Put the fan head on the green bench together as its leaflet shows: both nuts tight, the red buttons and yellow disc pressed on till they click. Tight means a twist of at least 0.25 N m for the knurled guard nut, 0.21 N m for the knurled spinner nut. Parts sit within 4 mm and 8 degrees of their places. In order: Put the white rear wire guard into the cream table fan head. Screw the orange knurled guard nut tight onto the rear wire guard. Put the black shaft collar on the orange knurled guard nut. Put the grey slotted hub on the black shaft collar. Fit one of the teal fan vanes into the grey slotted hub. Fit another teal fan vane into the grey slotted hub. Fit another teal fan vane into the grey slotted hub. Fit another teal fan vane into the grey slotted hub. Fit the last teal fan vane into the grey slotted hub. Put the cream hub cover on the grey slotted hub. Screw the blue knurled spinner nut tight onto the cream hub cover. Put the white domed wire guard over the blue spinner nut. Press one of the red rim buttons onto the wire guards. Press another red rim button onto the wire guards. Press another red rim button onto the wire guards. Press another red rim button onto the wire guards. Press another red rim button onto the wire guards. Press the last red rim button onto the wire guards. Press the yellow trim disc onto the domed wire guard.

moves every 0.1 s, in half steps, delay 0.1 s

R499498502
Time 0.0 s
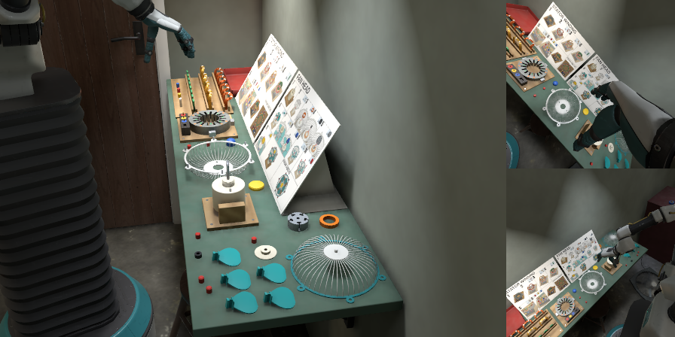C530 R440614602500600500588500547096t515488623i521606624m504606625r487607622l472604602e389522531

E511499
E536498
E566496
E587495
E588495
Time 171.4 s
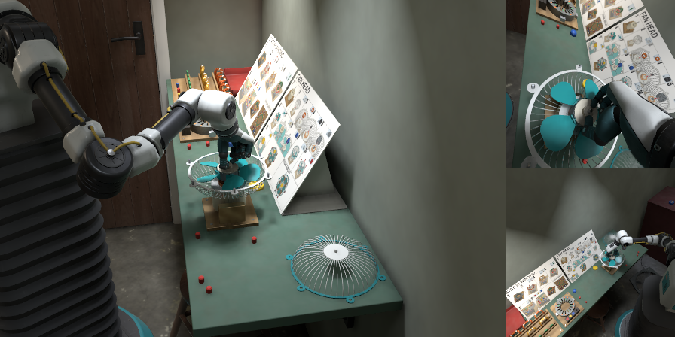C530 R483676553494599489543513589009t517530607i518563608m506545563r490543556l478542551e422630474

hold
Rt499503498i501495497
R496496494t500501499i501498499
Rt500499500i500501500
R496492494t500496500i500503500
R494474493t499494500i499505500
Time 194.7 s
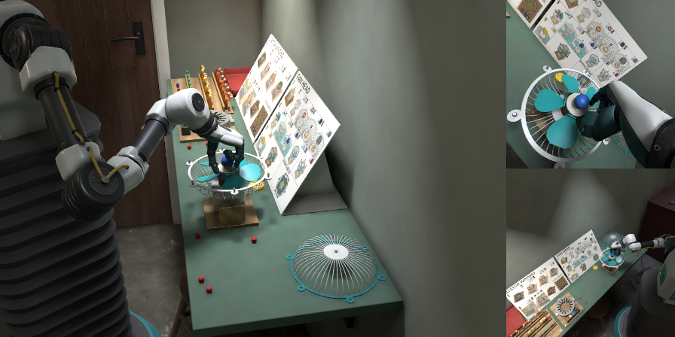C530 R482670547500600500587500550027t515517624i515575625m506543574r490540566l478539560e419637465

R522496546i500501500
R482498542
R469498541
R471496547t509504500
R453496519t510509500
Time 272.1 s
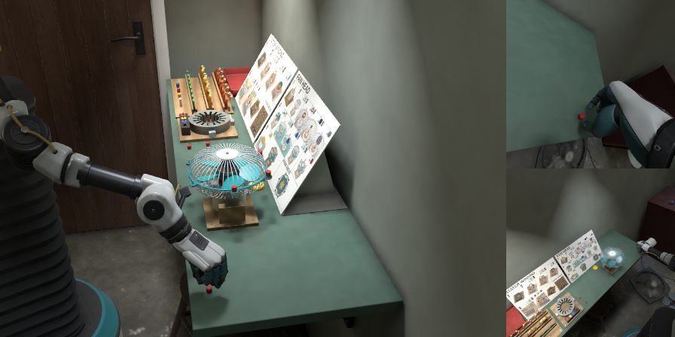C530 R473703474499600501595501469013t515527624i515566626m506544574r490540566l478539560e376630505

hold
R493504504
R490514507499502498500
R492518508
R495514505
R497506503
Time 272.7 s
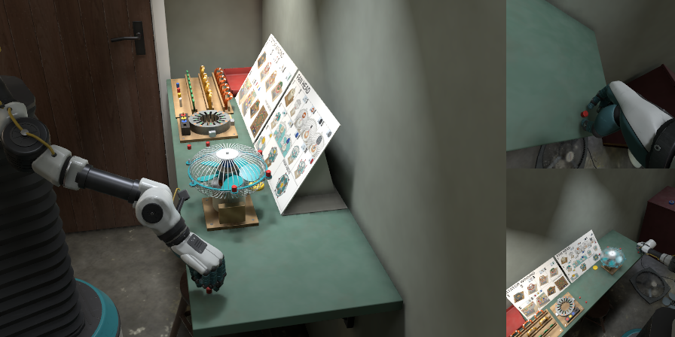C530 R472706475500600500595500468013t515527624i515566626m506544574r490540566l478539560e375632506

hold
hold
hold
R497496503t500505500i501494500
R497498503
Rt500505500i501493500
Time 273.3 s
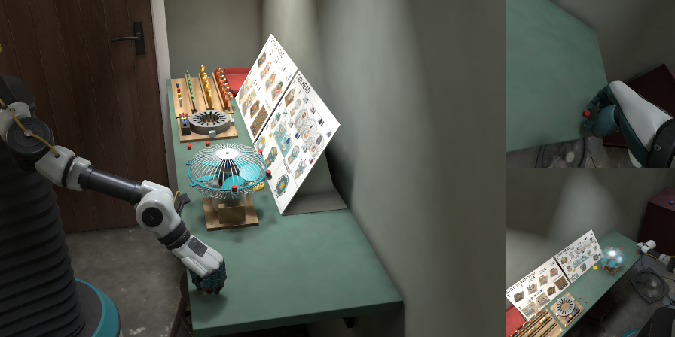C530 R472708475500600500595500468012t515528624i515566626m506544574r490540566l478539560e377633508

Rt500505500i500493500
Rt500504500i500494500
Rt500501500
Rt501504498i501494497m500500499r500500499l501500499
Rt501509497i502490496m500500497r500500497l501500497
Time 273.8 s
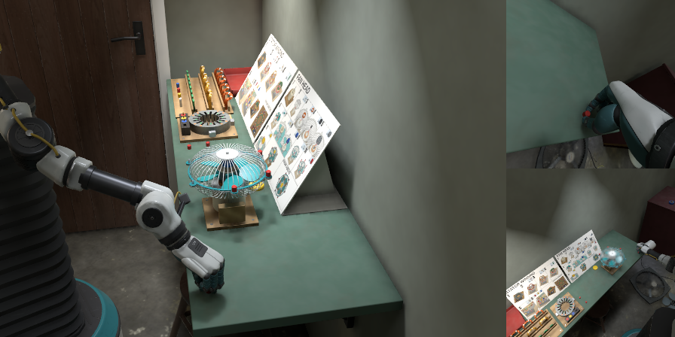C530 R472708475500600500595500468003t515533625i516558627m506544574r490540566l478539560e377633508

R495490503t501513496i502489496
R496482505m500500497r500500497
R497472503m500500497r500500497l501500497
R495468503i502489496m500500497
R495476503m500500497r500500497
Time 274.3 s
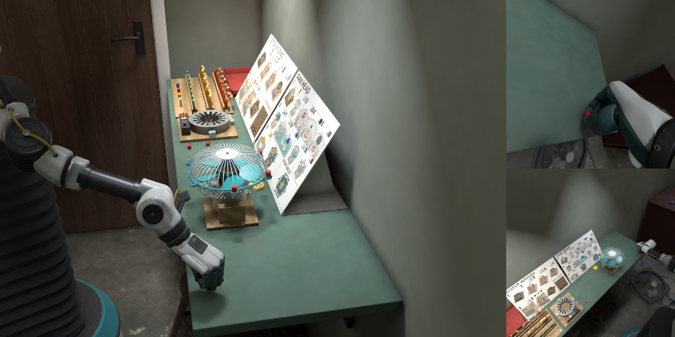C530 R473706475500600500595500468002t515534624i516557626m506544571r491540563l479539556e375632506

Rm500500497r500500497l500500498
hold
Rt502512496m500500497r499501497l500501498
R498492508
R500480529501502504500m500500497
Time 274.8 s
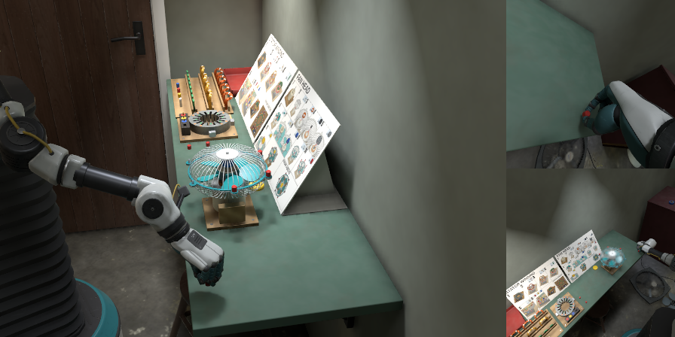C530 R472703475500600500595500468002t515534624i517556626m506544566r491540559l479539553e374630503

R503464555502506507500r500501499l500501499
R503450578500510508500
R497444586500512508500m500501499r500501499
R490442589500514506500
R484440587499516504500
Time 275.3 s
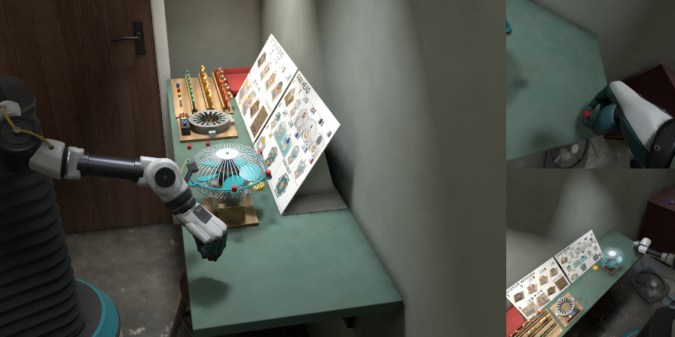C530 R473694490495600501592505462002t515534624i517557626m506544564r490541557l479541552e372628500

R478436585499516504500r500502499l500501499
R474436584499516502500
R471438583498516499500
R468438586498516499500
R467444588501516498500
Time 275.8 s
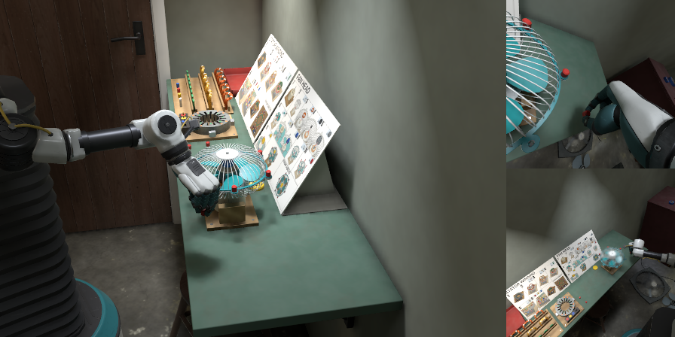C530 R467678513494600500585505448002t515534624i517557626m506545563r490543556l478542551e371626498

R468452586501514496500
R472468577503512497500
R480484563502510499500
R490494537
hold
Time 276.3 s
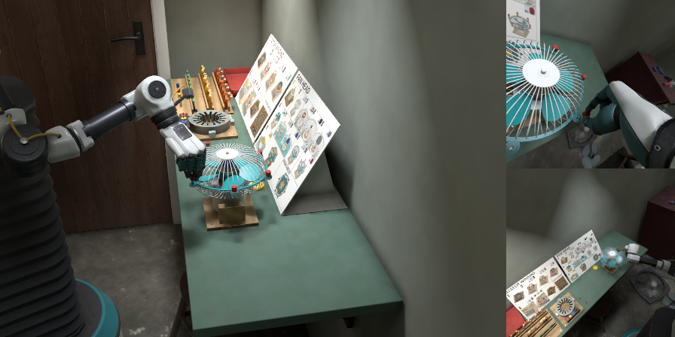C530 R460668533498600502578503438002t515534624i517557626m506545563r490543556l478542551e372639510

hold
hold
hold
hold
R499498504
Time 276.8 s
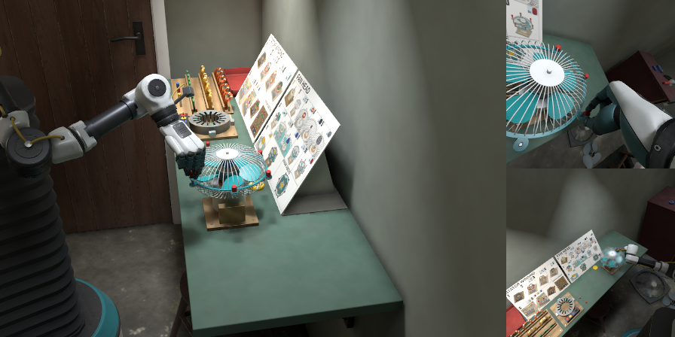C530 R460668535497600502578503438002t515534624i517557626m506545563r490543556l478542551e372640512

R501500502
hold
hold
hold
R498498501501500498500
R495504503499500496500
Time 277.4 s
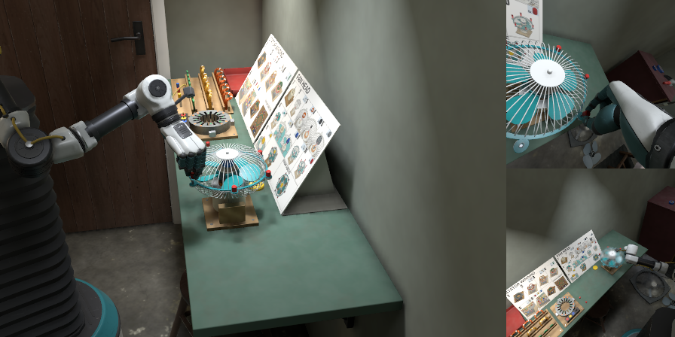C530 R460669535497600502578503438002t515534624i517557626m506545563r490543556l478542551e372640512

R495506503
R497508503
R498506501
R498506501t502511497
R499504502
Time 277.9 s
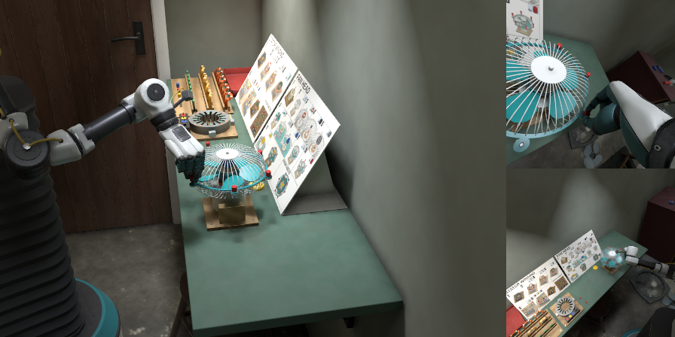C530 R460671535499600501578502438002t515534624i517557626m506545563r490543556l478542551e371642512

hold
hold
hold
Rt501506498i500494498
R498494501t500501500i500499500
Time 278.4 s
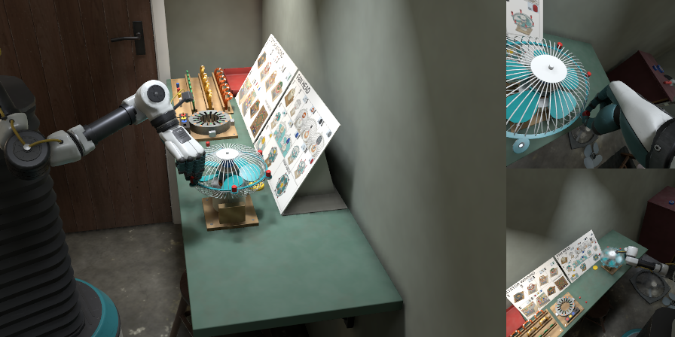C530 R460672535499600501578502438002t516534624i517557626m506545563r490543556l478542551e370642513

R498490501498500499500t500498500i500502500
R499488502t500496500i500504500
R499484504t500495500i500504500
R497482503499500498500i500504500
R497486503t500499500i499504500m500500503r500499502l500499501
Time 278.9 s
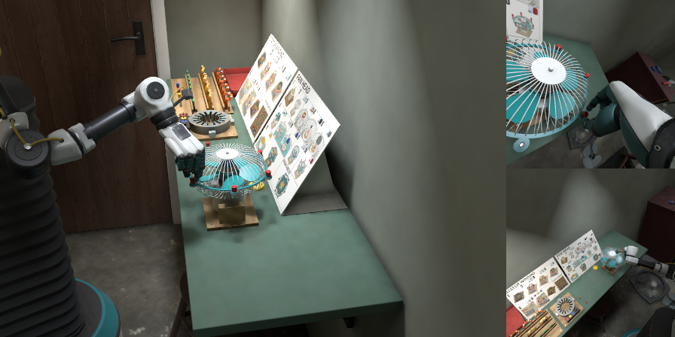C530 R460669535500600501578501438009t515529624i516561626m506545563r490543556l478542551e371642513

Rt500501500m500499507r500498506l501498505
Rm500499504r500498505l500498504
Rm500499506l501498506
Rt500505500i501493500m500500506r500499506l500499505
R498498501m500500506
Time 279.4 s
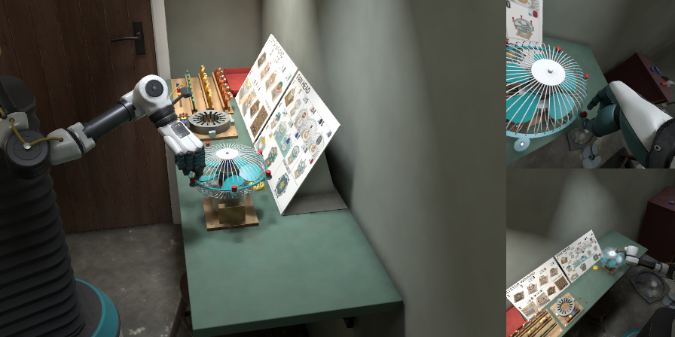C530 R459669535500600500578500438010t515529624i515565626m506543570r490541561l479539556e371641512

R498500501t500505500i501493499
R499504502t499504500i500493499
R499506502t499504500i500494500
R499506502t500504500
R498508501t500505500i500501500
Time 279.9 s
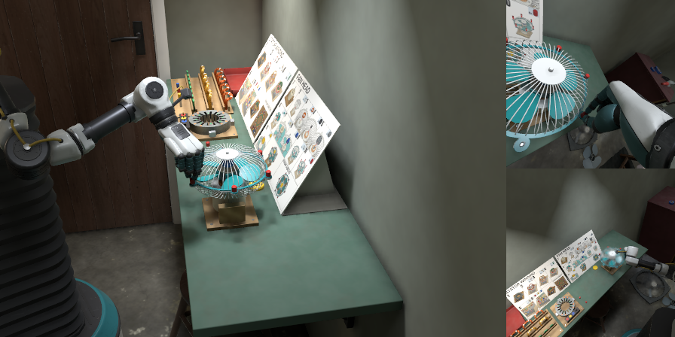C530 R460670535501600500578500438000t515536624i516554626m506544574r490540566l478539559e371642513

R498512501t501502500i501496499
R498518501t501505498i502492497m500500499r500500499l501500499
R498520501t501506497i502491497m500500497r500500497l501500498
R501498502500500500500t501508497i501493497l501500497
R497498503499500502500t501508498i501494498m500500497r500500497
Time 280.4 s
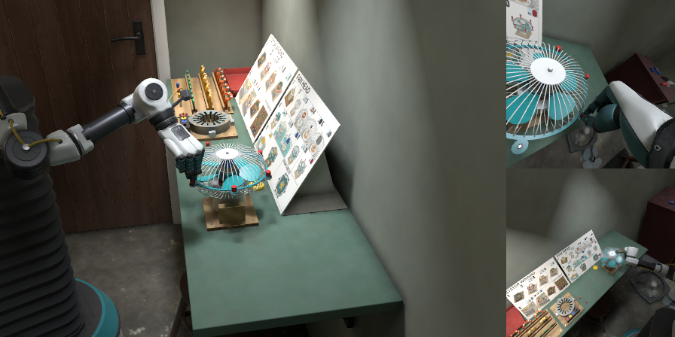C530 R460670535502600500578499438000t515536624i518549625m506544573r490540565l479539558e370642513

Rt501510498i501494498m500500497r500500497l500500498
Rm500500497l500501498
Rm500500497
Rr499501498
hold
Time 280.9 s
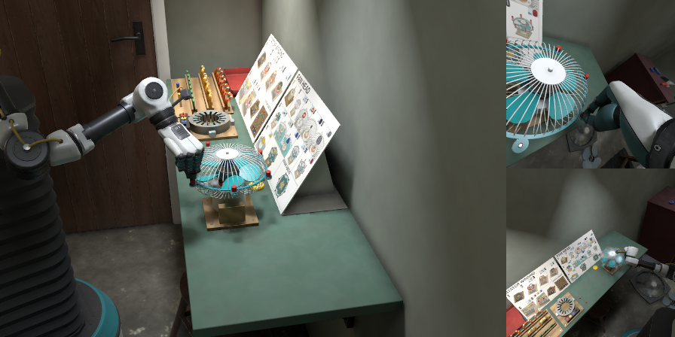C530 R460670535501600499578499438000t515538625i518548625m506544568r491540561l479540555e370642513

R495484509501498502500t501506498i500496498r500501500
R493456519501492502500t500499499i499505500m500500503r500500502l500500502
R491446547500484500500t500491500i498515501m500500506l500499504
R485462583499476502500t500490500i497518502r500500502l500499504
R485482606501472502500i497517501m500500504r500500502
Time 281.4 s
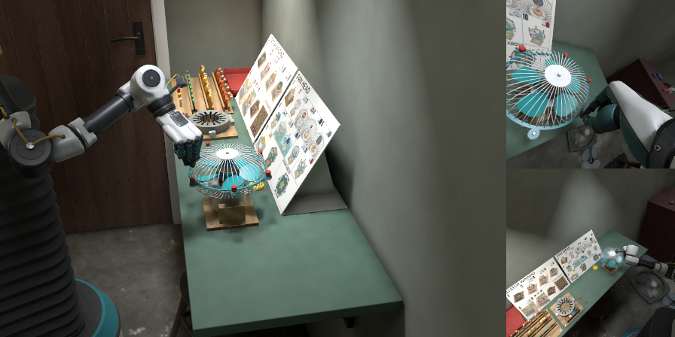C530 R458663542500600500583500445000t515534624i517555626m506544572r490541562l479539557e372642514

R489496613501472502500i499507499r500500502l500500502
R491508614499470502500r500500502
R496516611499470502500r500500502
R501524608502468501500
R503530607502468501500
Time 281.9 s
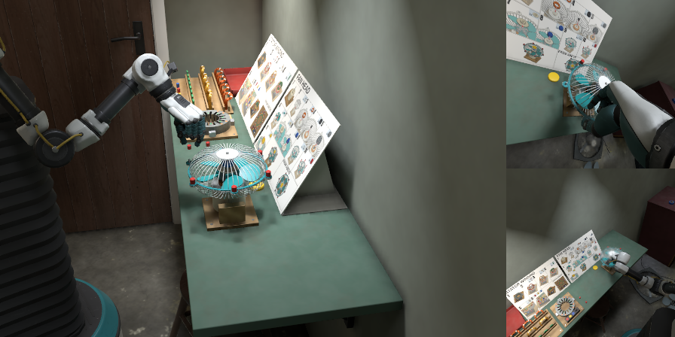C530 R456664572498600500595502470012t515527625i515566625m506544574r490541565l478539560e371655546

R506536604502466501500
R509540602502466501500
R511544601502464501500
R514548599502464501500
R512550597502464499500
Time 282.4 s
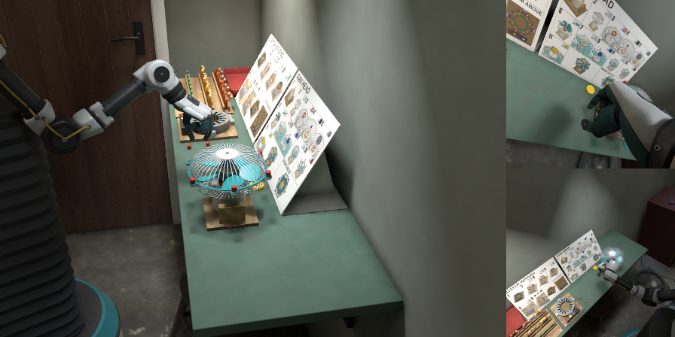C530 R459676600496600500600504502012t515527625i515566625m506544574r490541566l478539560e368657570

R510550596502464499500
R508550596502464499500
R505548599502464499500
R499544599503466497500
R495542600501466496500
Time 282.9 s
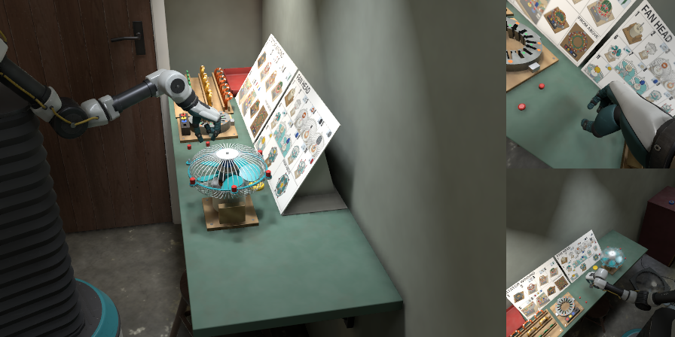C530 R462690627496600500593504536012t515527625i515566625m506544574r490541566l478539560e369652584

R490542601501466496500
R485538600501468496500
R482534588501470498500
R484528566501474498500
R490518537502484499500
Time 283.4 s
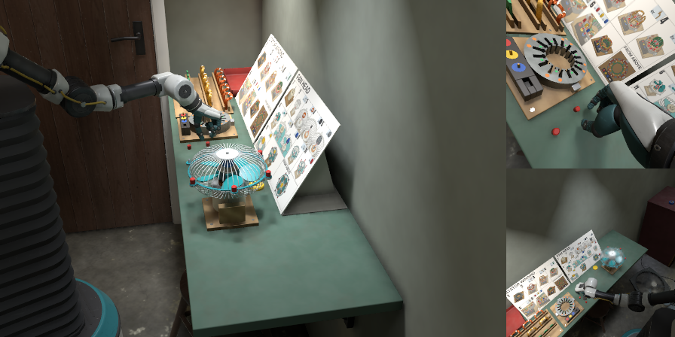C530 R459701653498600498578502562012t515527625i515566625m506544574r490541566l478539560e372642598

R494508513
hold
hold
hold
hold
hold
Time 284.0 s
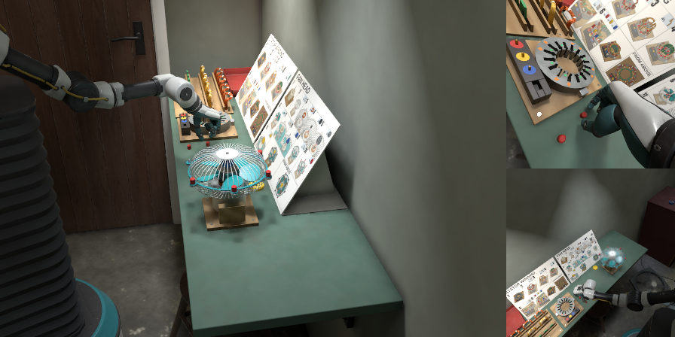C530 R458703656499600499575501566012t515527625i515566625m506544574r490541566l478539560e374639600

R499496498
hold
hold
R498498499
R500510500
R502520499501500498500
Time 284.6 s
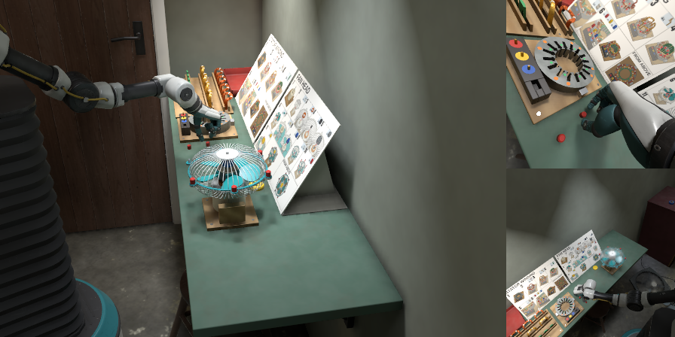C530 R458703656499600499575502566012t515527625i515566625m506544574r490541566l478539560e374639600

R501522498
R500516500
R498506499
hold
hold
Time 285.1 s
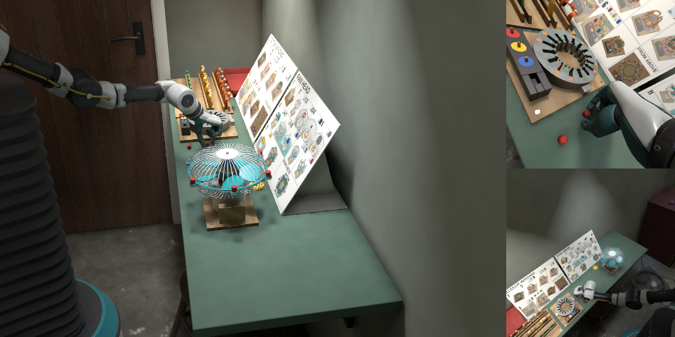C530 R459708655499600500575501566012t515527625i515566625m506544574r490541566l478539560e376637600

hold
R498498501t500506500i500496500
hold
R498498501i500496500
Rt500505500i500496500
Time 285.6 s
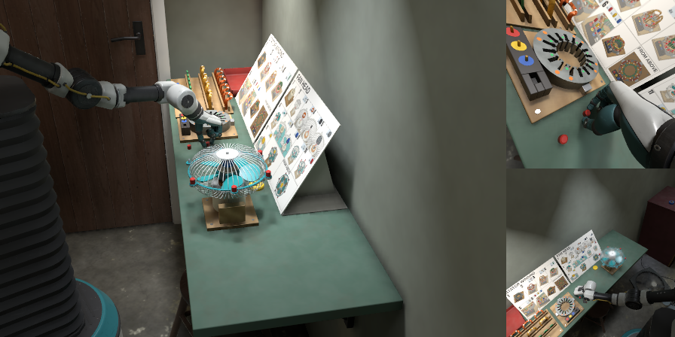C530 R459709655499600500575501566006t515532625i515562625m506544574r490541566l478539560e376637601

Rt500505500i500496500
Rt500505500i500495500
Rt500502499i500498499
Rt501506498i501494498m500500498r500500499l501500499
R496492499t501511496i502490496m500500497r500500497l501500497
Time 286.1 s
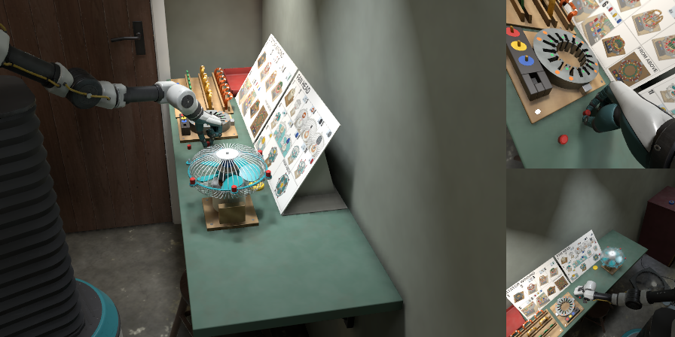C530 R459709656499600500575501566002t515535625i515560626m506544574r490541566l478539560e376637601

R498484499t501512496i502489496
R496474501t501512496m500500497r500500497
R496468501m500500497r500500497l501500497
R498478501m500500497
R498490499m500500497r500500497
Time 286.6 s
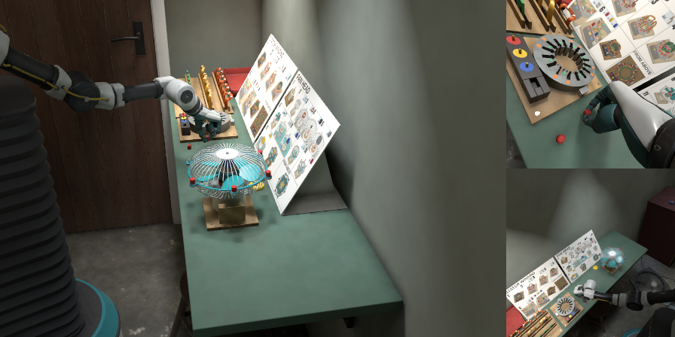C530 R459704655500600500575501566000t515536624i516559625m507544570r490540561l479539556e375639600

Rm500500497r500500497l500500498
hold
R499494496m500500497r500501498l500500498
R507482475498506499500
R518470449498512501500
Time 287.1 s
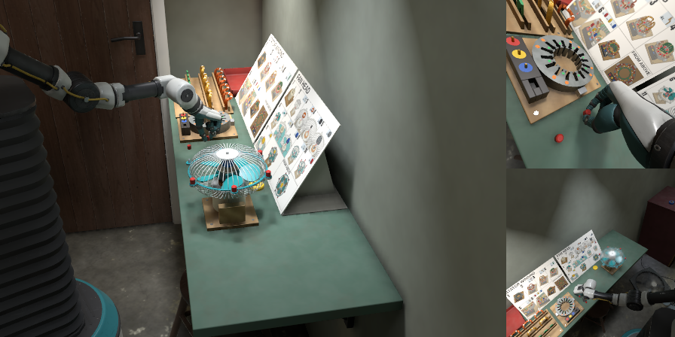C530 R459703655499600499575501566000t515536624i516559625m507544566r491541558l479539553e375639600

R527460425499516502500m500501498r499501499l500501499
R529458412499518504500
R526456406497520503500
R524454407498520501500m500500499r500501499l500501499
R520452408500520500500
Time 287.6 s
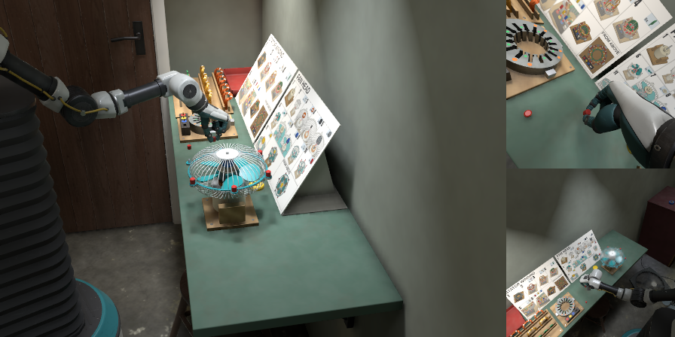C530 R467693633497600498585503552001t515536624i516559625m507545563r490542557l478540552e375645589

R518450407501520498500
R514450404499522498500
R512450406498522499500
R511448408501520498500
R511450408501518498500
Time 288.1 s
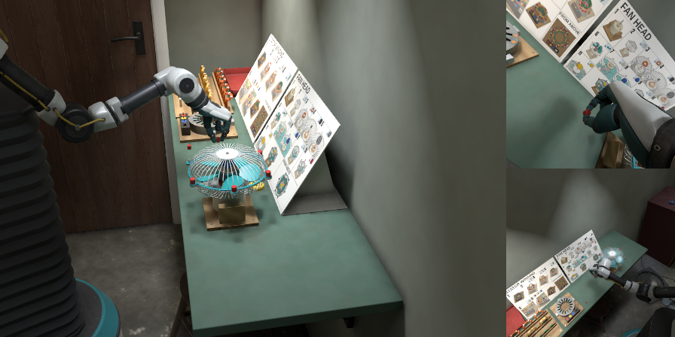C530 R472680607498600499594502535001t515537624i516559625m507545563r490542556l478541551e377650574

R511452408501518498500
R513452408501518498500
R511464422499516498500
R508474440498512499500
R505486468500506500500
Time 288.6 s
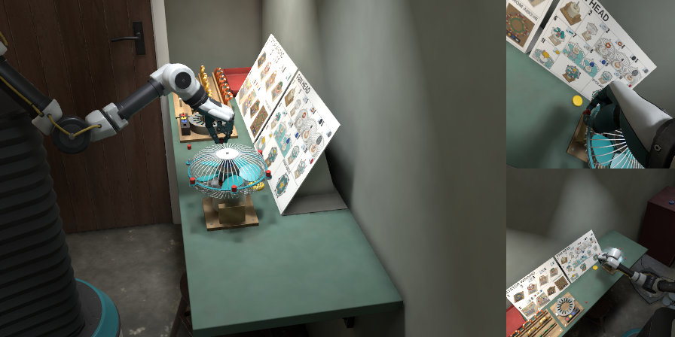C530 R476670584501600499598500519001t515537624i516559625m507545563r490542556l478541551e381650555

hold
hold
R496496501
hold
hold
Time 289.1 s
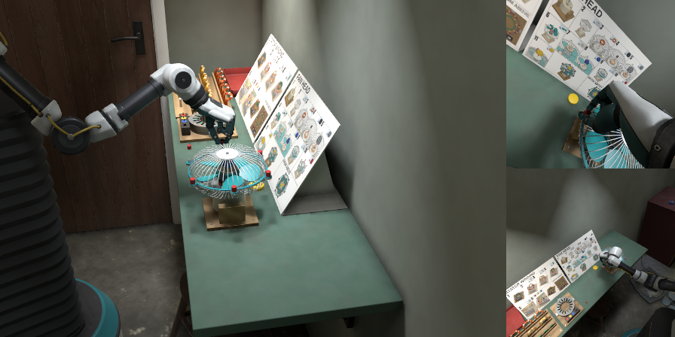C530 R476669581500600500598500518001t515537624i516559625m507545563r490542556l478541551e381649551

R495500503501500498500
R493504504
R493504504501500498500
R496504501
R498506499
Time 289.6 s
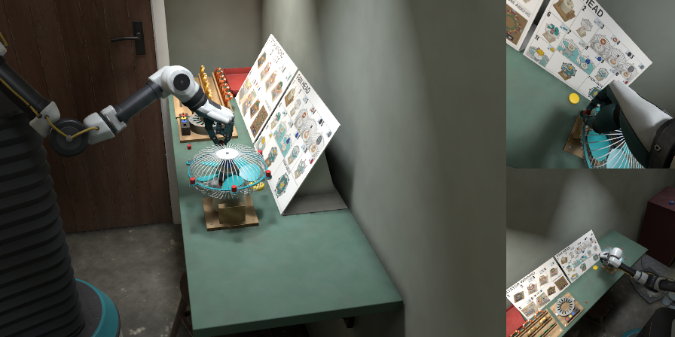C530 R475670581501600500598499518001t515537624i516559625m507545563r490542556l478541551e380650551

R498506499
hold
Rt502511497r500501500l500501500
hold
hold
